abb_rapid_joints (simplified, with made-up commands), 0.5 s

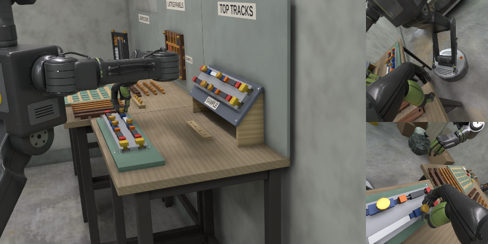R joints 87 26 -91 87 108 -56 -37, 479 11 66, 0 0 -100, -1 100 0, 17, tips 15 31 123, 24 63 125, 6 62 125, -10 40 64, -21 39 57. L joints 87 62 -91 86 124 -97 -106, 403 322 65, 0 0 -100, 66 75 0, 30, tips 15 -24 124, 24 -69 125, 6 -70 125, -10 -40 66, -21 -39 60. Torso joints 384. Base. Camera -781 -1276 516, 75 59 -28, 60 -80 -6
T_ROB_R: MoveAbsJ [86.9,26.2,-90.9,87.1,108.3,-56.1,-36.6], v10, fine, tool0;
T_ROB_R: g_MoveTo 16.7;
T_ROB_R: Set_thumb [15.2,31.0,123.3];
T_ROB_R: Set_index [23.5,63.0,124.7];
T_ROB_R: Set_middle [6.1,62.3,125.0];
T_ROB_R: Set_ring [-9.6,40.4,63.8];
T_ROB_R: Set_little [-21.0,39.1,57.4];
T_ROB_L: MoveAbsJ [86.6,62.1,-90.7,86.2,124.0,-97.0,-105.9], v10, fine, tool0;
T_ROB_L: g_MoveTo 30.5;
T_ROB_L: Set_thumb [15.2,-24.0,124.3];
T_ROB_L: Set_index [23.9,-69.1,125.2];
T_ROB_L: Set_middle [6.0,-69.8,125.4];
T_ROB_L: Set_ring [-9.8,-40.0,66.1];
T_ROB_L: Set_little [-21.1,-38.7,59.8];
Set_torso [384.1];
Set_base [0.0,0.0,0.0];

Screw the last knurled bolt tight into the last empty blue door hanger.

T_ROB_R: MoveAbsJ [95.8,28.4,-102.1,104.4,71.9,-47.6,35.3], v150, fine, tool0;
T_ROB_R: g_MoveTo 1.1;
T_ROB_R: Set_thumb [17.7,53.9,115.3];
T_ROB_R: Set_index [21.7,50.9,121.0];
T_ROB_R: Set_middle [5.3,48.7,119.6];
T_ROB_R: Set_ring [-9.6,40.3,59.6];
T_ROB_R: Set_little [-20.7,39.1,53.9];
T_ROB_L: MoveAbsJ [87.0,62.0,-90.6,86.1,124.2,-97.4,-105.8], v10, fine, tool0;
T_ROB_L: Set_thumb [15.3,-23.9,124.3];
T_ROB_L: Set_index [23.9,-68.9,125.2];
T_ROB_L: Set_middle [5.9,-69.8,125.4];
T_ROB_L: Set_ring [-9.8,-40.0,66.0];
T_ROB_L: Set_little [-20.9,-38.7,59.8];
Set_torso [380.8];
